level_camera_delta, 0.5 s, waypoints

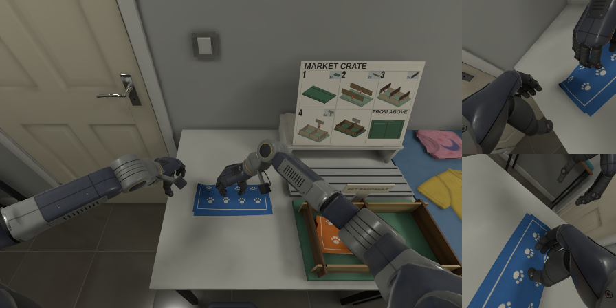R 6 681 392, 0 100 0, -100 0 0, 38, tips 15 20 124, 21 73 126, 4 73 126, -12 74 121, -27 76 109. L -179 604 384, 0 100 0, -26 0 -97, 62, tips 15 -8 124, 21 -86 126, 3 -86 125, -12 -85 121, -28 -88 109. Base. Head 0 50. Camera 729, 0 77 64, 100 0 0

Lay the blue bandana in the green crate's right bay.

R500537502500500500501t500500500i500500500m500500500r500500500 L500500500500500500501t500500500i499500499m500500500r500500500l501501500 B500500500
